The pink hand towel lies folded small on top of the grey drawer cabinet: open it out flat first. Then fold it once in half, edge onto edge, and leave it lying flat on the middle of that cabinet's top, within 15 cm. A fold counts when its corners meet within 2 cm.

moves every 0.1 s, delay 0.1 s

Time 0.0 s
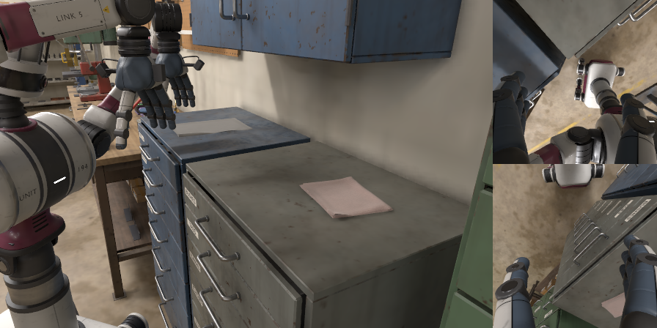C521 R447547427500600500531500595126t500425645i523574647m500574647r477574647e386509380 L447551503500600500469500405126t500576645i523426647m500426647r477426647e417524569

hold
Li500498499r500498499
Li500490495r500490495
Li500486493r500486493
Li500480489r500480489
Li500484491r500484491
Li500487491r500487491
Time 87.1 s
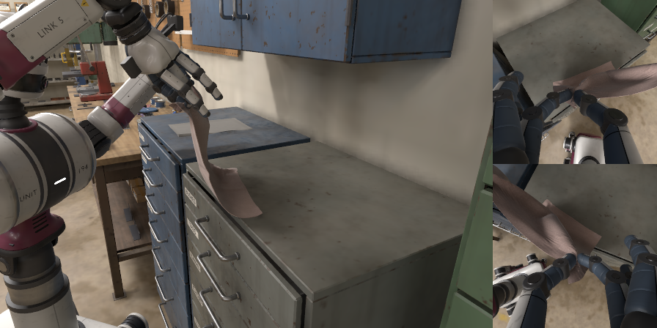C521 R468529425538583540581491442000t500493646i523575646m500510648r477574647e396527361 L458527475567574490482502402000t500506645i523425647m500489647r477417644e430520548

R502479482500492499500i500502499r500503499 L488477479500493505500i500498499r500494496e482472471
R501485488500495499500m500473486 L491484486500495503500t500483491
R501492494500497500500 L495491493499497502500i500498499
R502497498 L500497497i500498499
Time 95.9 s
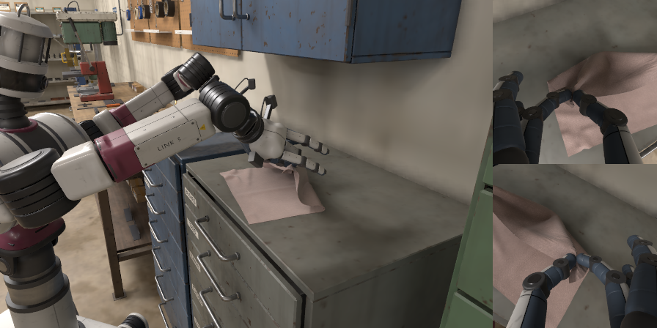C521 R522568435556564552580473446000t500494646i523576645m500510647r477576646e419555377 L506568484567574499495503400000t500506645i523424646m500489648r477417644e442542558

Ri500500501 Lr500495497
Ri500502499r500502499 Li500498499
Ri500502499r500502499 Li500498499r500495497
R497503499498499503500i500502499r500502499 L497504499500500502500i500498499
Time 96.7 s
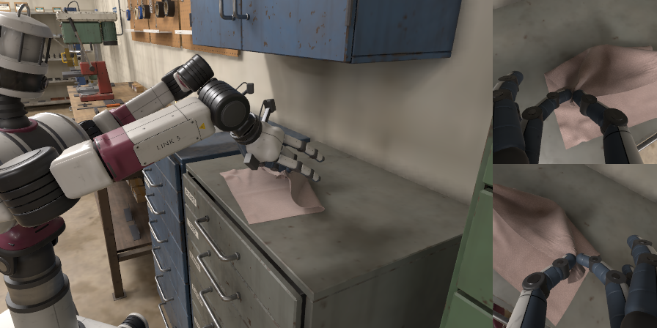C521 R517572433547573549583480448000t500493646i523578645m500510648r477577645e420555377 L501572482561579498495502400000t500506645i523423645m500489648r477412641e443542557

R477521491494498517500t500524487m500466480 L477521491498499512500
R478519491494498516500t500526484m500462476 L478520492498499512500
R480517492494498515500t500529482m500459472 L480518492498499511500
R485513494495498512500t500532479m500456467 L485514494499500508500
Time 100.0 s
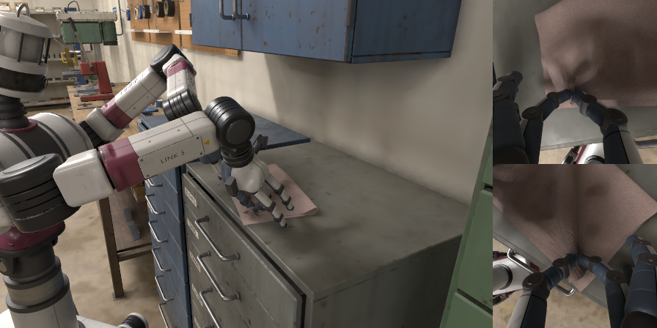C521 R502589427519590540589502454000t500493646i523577645m500510648r477578645e420557376 L487590474541585532505533406000t500506645i523423645m500488648r477412640e443525528

R500504500t500529482m500459472r500499500 L499500504472506501500t500481489m500531482
Rt500532479m500456467 L500500502480504501500t500484491m500527486
R500503499t500534476m500453462 L501500502489502501500
L501500500495501500500
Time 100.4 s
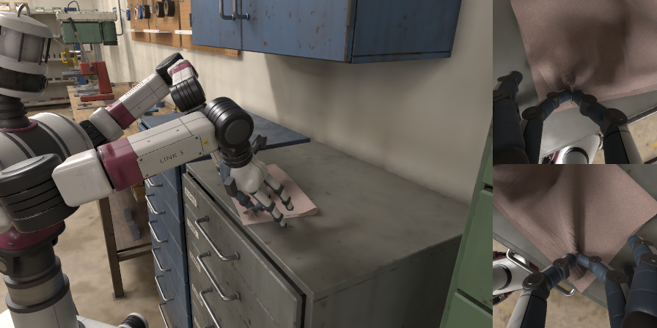C521 R502590427519590539589501453000t500493646i523578645m500509647r477580644e420557376 L487590475541591499498500400000t500506645i523423645m500488648r477412640e441533550

Rm500453463
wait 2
Lt500483491
hold
L501501499
L501502499
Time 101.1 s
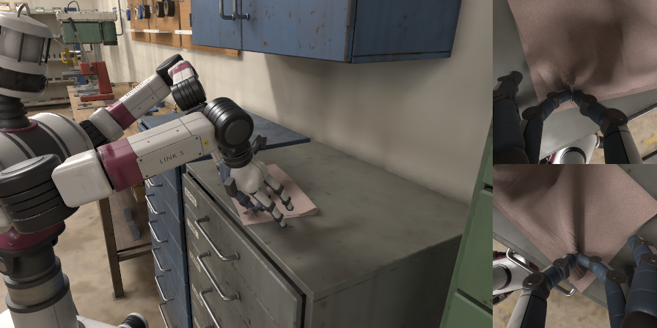C521 R502590427519590539589501454000t500494646i523578645m500509647r477580644e420557375 L487590475541591496498497400000t500506645i523423645m500488648r477411640e440534553

Lt500482491m500528485
Lt500482490m500529484
Lt500479488m500534480
R501503500501501501500 Lt500476485m500538476
Lt500472482m500543470
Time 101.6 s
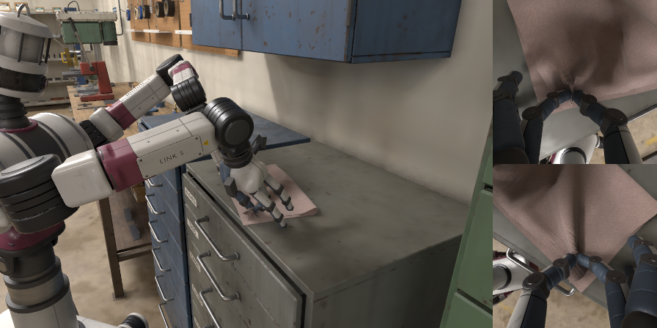C521 R502590427519590539589501454000t500494646i523578645m500509647r477580644e420557375 L487591475541591497498497400000t500506645i523423645m500489648r477411640e440534553

R500502499498501502500 Lt500469479m500546465
R500502499496501502500 Lt500468478m500547464
R500502501495501502500
R499501500495500502500
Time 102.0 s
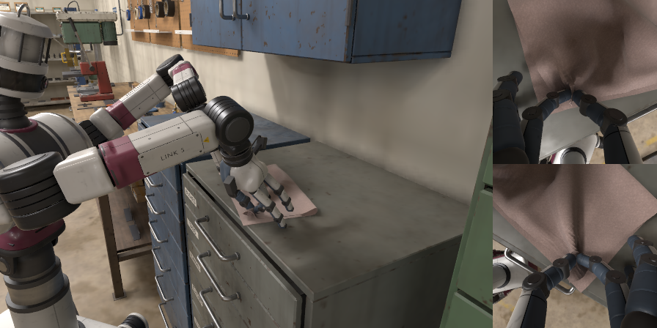C521 R502590427519592534588500453000t500494646i523578645m500509647r477579644e420556377 L487591475541591497498498400000t500505645i523423645m500488647r477410640e440534553

hold
R500500501499500501500
Rt500532478m500455466
Rt500527484i500497501m500461475r500496502
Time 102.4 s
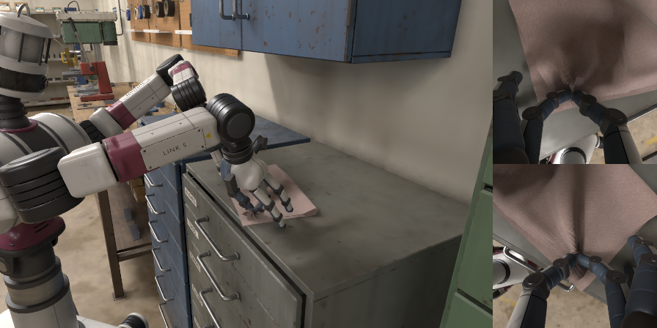C521 R502590427517593531588500453000t500494646i523578645m500510647r477579644e420555379 L487591475541591497498497400000t500505645i523423645m500488647r477410640e440534553

Rt500522488i500495502m500469482r500494503
Rt500519490i500497502m500473486r500496502
Ri500500501r500498501
Rt500522488i500502499m500468482r500499500
R501501499500500500500t500518490i500504498m500472485r500502499
R502501499t500504495i500514493m500489493r500511494
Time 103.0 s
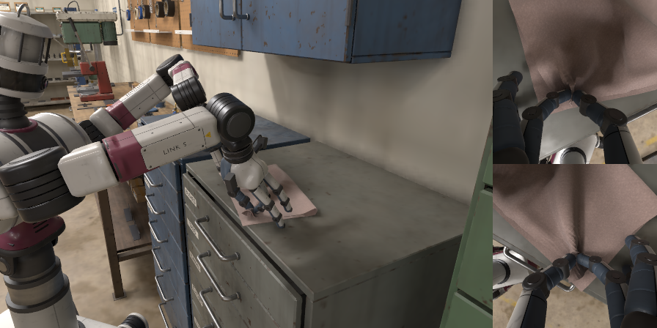C521 R502590427517593531588499453000t500493646i523575646m500510648r477577645e420555380 L487591475541591497498497400000t500505645i523423645m500488647r477410640e440534553

R502501498t500486498i500519490m500508498r500519489
R503501498t500481499i500516491m500516499r500521487
R503500498t500479500i500513491m500519501r500516489
R503500499t500487500i500509493m500513501r500510492
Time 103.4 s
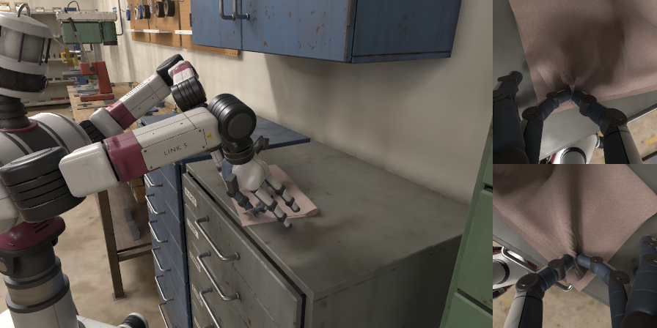C521 R503590426517593531588499453011t500485644i523592638m500514645r477593637e420555380 L487591475541591497498497400000t500505645i523423645m500488647r477410640e440534553

R503500498t500494500i500508494m500505500
R504501498r500502498
R504501497m500499500
R503500498i500502498
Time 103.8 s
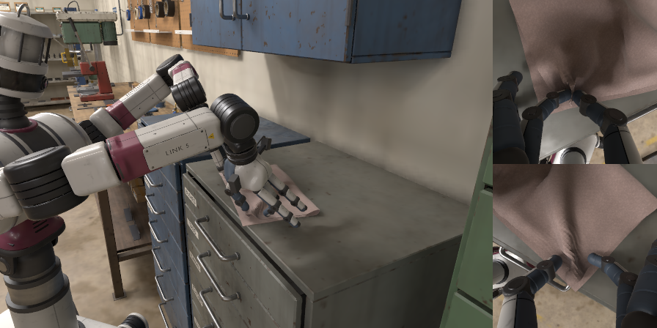C521 R504590425517593531588500453035t500473645i523601631m500526646r477602629e421555382 L487591475541591497498497400000t500505645i523423645m500488647r477410640e440534553

R502500498
R502500499i500502498
hold
Ri500503497
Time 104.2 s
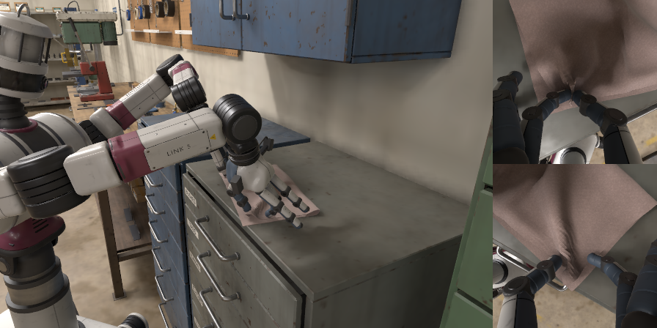C521 R505590424517593531588500453035t500473645i523601631m500525646r477602629e421556383 L487591475541591497498497400000t500505645i523423645m500488647r477410640e440534553

hold
hold
R501494500
R501487500
R500483500
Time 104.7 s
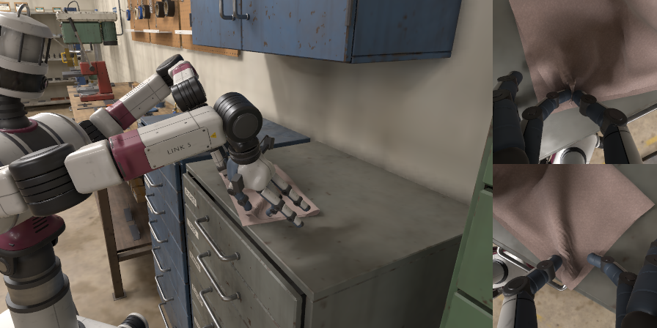C521 R505589424517593531588500453035t500473645i523601631m500525646r477602629e421555384 L487591475541591497498497400000t500505645i523423645m500488647r477410640e440534553

R501482501500500499500
R504481504503501496500
R508480507505501492500e498497493
R512481509507501489500
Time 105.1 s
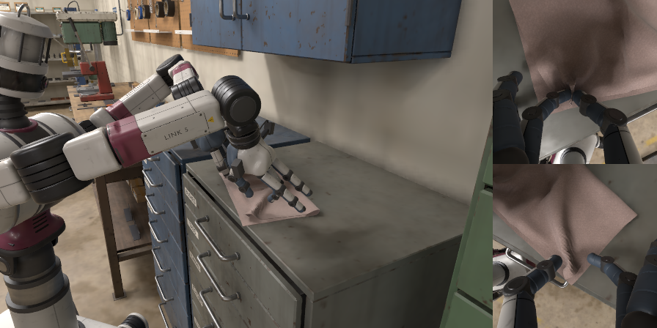C521 R507580426523591535588496452035t500473645i523601631m500525646r477602629e421551386 L487591475541591497498497400000t500505645i523423645m500488647r477410640e440534553

R515482512508501487500
R514483513508502487500
R512485510507502488500
R508491506505501492500
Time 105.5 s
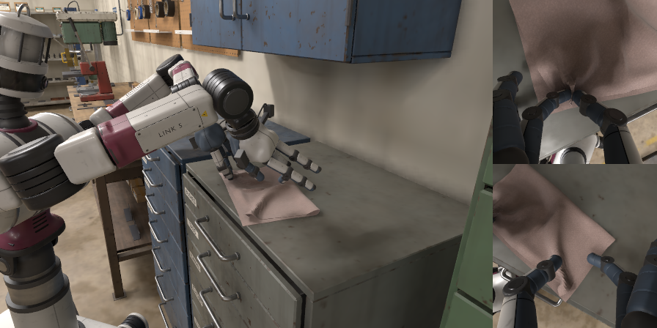C521 R512573431538583542585487449035t500473645i523601631m500525646r477602629e420551382 L487591475541591497498497400000t500505645i523423645m500488647r477410640e440534553

R504497503
R502499501501500499500
hold
R500500500
hold
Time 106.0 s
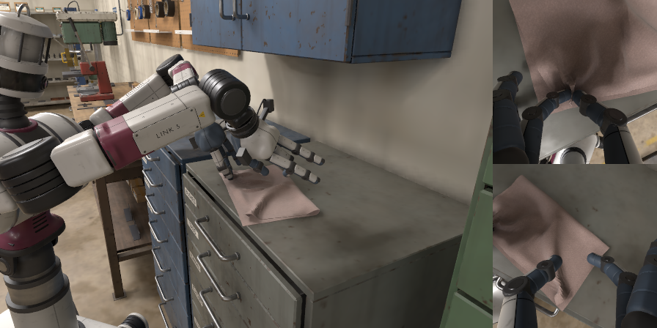C521 R514571432542579545584484448035t500473645i523601631m500525646r477602629e419552380 L487591475541591497498497400000t500505645i523423645m500488647r477410640e440534553

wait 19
L500499500t500471480i500498499m500545466
L500497500t500485490i500490495m500530482
L500496500t500507498i500483491m500504495r500494495
Lt500518500i500481489m500490499r500489491
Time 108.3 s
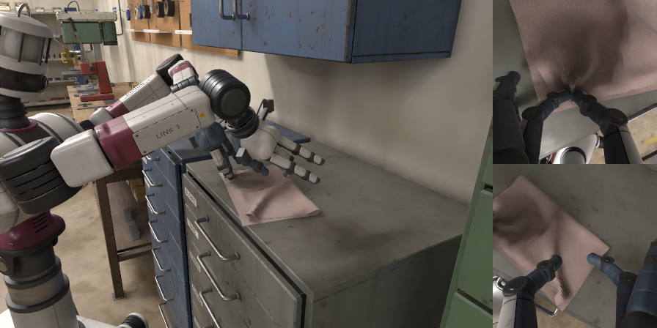C521 R514571432542579545584484448035t500473645i523601631m500525646r477602629e419552380 L487590475541591496497497400000t500507644i523414641m500489647r477410640e440534553

L500499501t500519500i500485490m500487499r500489491
Lt500517501m500486502r500489491
L500500502t500508501i500495496m500494501r500492494
L500499502t500502501i500496496r500494495
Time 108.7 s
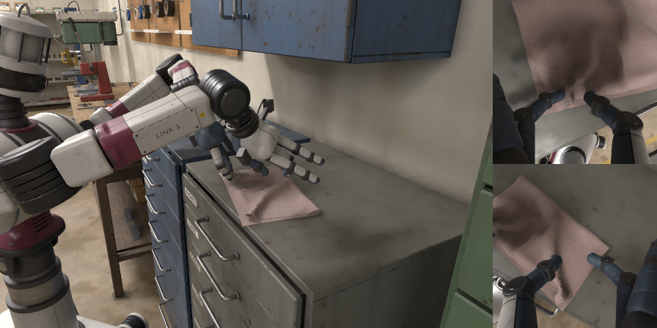C521 R514571432542579545584484448035t500473645i523601631m500525646r477602629e419552380 L487589475541591496498497400028t500524645i523401632m500478646r477403634e440534553

L500499502t500499500
L499500502r500498498
Li500496496
Li500496496r500499499
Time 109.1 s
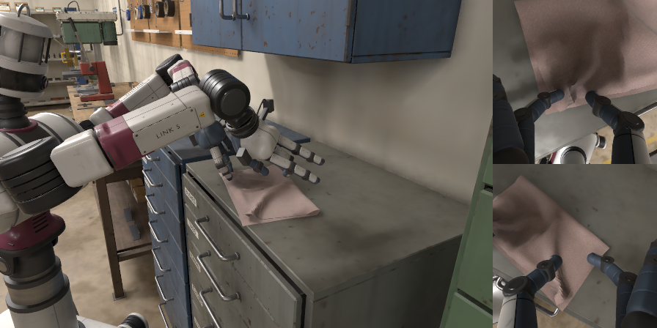C521 R514571432542579545584484448035t500473645i523601631m500525646r477602629e419552380 L486589476541591496498497400029t500524645i523401632m500477646r477399630e439534554

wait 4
L500499500
hold
hold
hold
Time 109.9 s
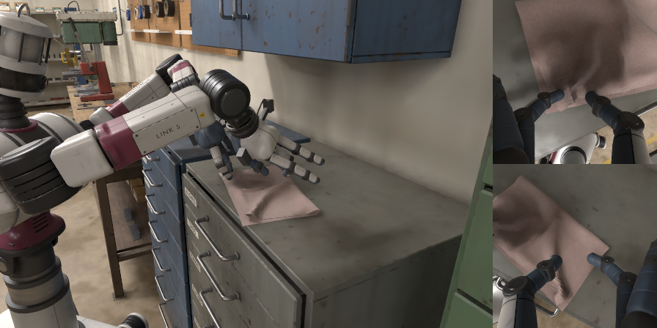C521 R514571432542579545584484448035t500473645i523601631m500525646r477602629e419552380 L486589476541591496498497400029t500524645i523400632m500477646r477398629e439534554

L503491503
L506481506
L508474508
L509474508
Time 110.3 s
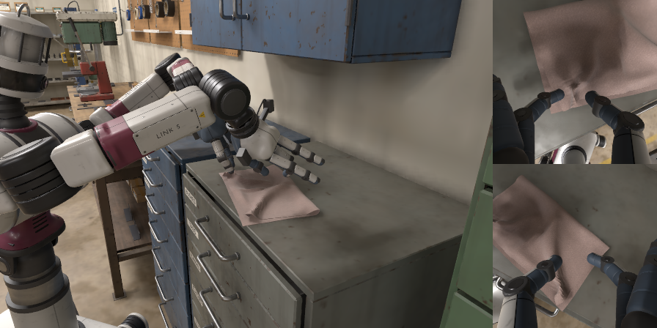C521 R514571432542579545584484448035t500473645i523601631m500525646r477602629e419552380 L489582478541591496497497400029t500524645i523400632m500477646r477398629e438533555

L507481506
L504489503
hold
hold
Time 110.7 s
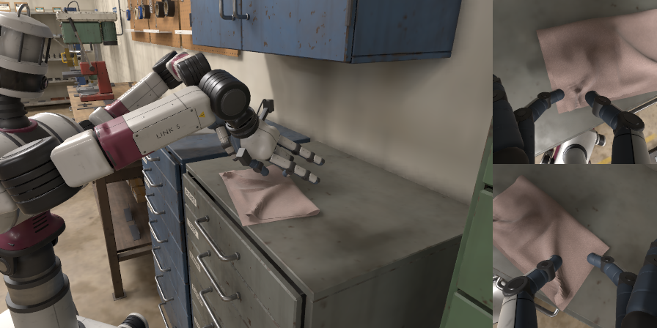C521 R514571432542579545584484448035t500473645i523601631m500525646r477602629e419552380 L490577480541591496497497400029t500524645i523400632m500477646r477398629e437531555

hold
R496506499499497503500 L499504498501496501500
R492511498498494506500 L497509496501491502500
R489516497497493509500 L495512494501487502500
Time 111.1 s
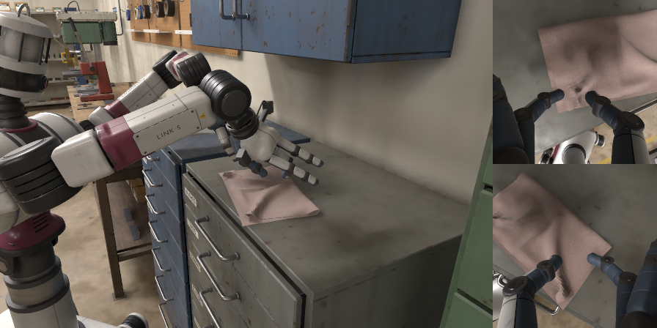C521 R513573432539581545586486451035t500473645i523601631m500525646r477602629e419552380 L490578479540592498501498400029t500524645i523400632m500477646r477398629e437531554

R487517497496492511500 L494513494501486502500
R486518497496492511500 L494513495501487502500
R488519498497492510500 L495513495501489501500
R491519497498493508500 L497513496501493501500
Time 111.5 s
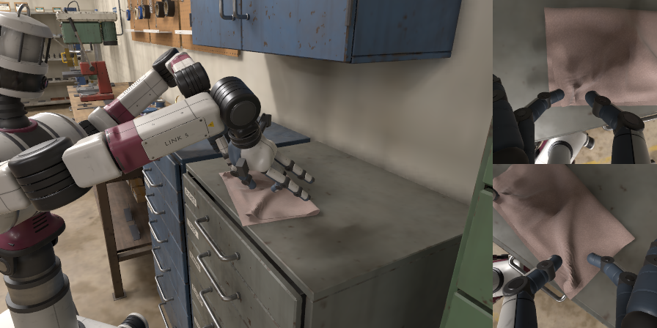C521 R507581430519588544593499463035t500473645i523601631m500525646r477602629e422554387 L487584477537593508522499403029t500524645i523400632m500477646r477398629e439529547

R494517498499495506500 L499512499500496500500
R497515499499498503500 L500511500
R499514500 L499510500500500500500
R501513499 L499509499
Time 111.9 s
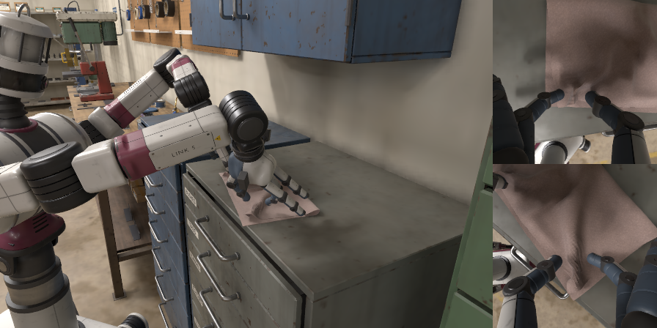C521 R505587430512589544594503467035t500473645i523601631m500525646r477602629e423556389 L487588476537593509526500403029t500524645i523400632m500477646r477398629e440529546

R502511499 L500508500
R502508500 L501506501
hold
R500502500 L500502500
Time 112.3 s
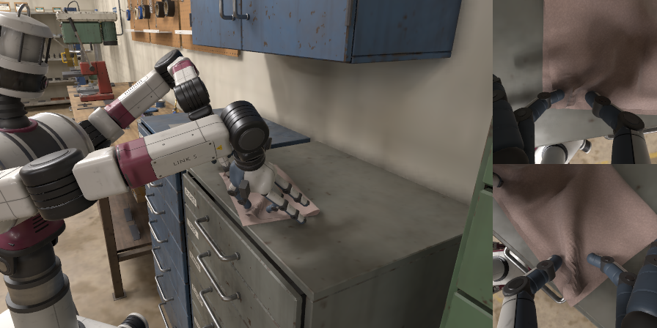C521 R505591429513589544594503467034t500473645i523601631m500525646r477602629e423558387 L487591476537593509526500403028t500524645i523400632m500478646r477398629e441530546

hold
hold
R500502500m500501501
hold
Lm500500501
hold
Lm500486501
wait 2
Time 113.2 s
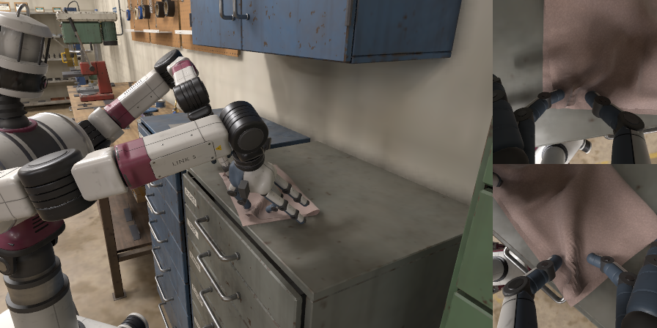C521 R505591429513589544594503467034t500473645i523601631m500525646r477602629e423559387 L487591476537593509525500403028t500524645i523400632m500477647r477398629e441530546

Lm500486500
Rm500502501
hold
hold
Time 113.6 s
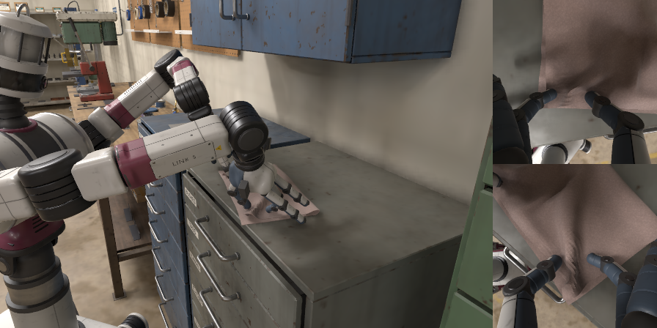C521 R505591429513589544594503467034t500473645i523601631m500525646r477602629e423559387 L487591476537593509525500403041t500523645i523400632m500464646r477398629e441530546

hold
hold
hold
hold
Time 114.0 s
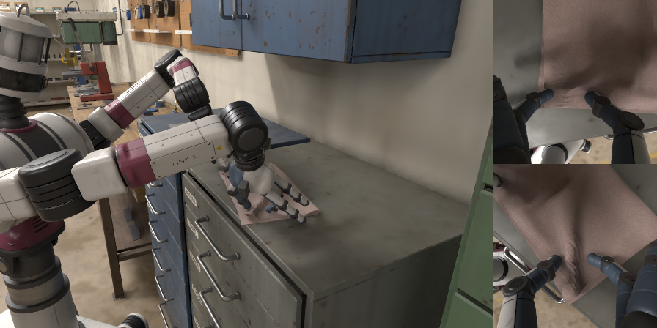C521 R505591429513589544594503467034t500473645i523601631m500525646r477602629e423559387 L487591476537593509525500403043t500523645i523400632m500463646r477398629e441530546

Rt500478500
Rt500475500
Rt500477500
hold
hold
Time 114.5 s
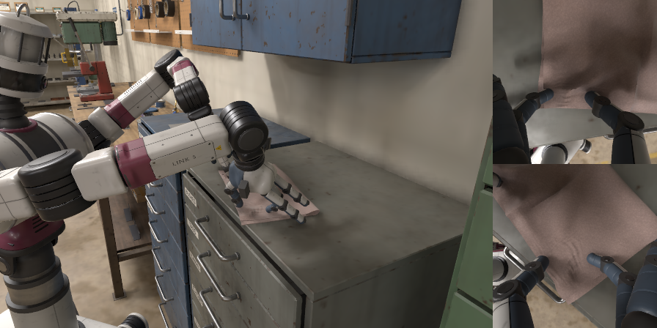C521 R505591429513589544594503467057t500450645i523601631m500525646r477602629e423559387 L487591476537593509525500403043t500523645i523400632m500462646r477398629e441530546

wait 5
R501502499 L500502501
R501502498 L500502502
R501502497 L500502503
R501502496 L500502504
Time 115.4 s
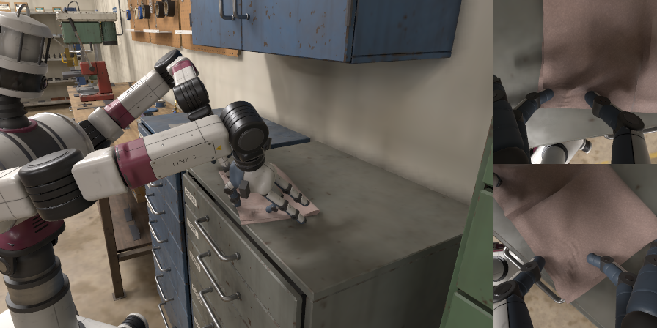C521 R506591429513589544594503467059t500448645i523601631m500524646r477602629e423559387 L487591477537593509525500403043t500523645i523400632m500462646r477398629e441530547

R501502495 L500502504
R502502496 L500502504
R501502497
L500502502
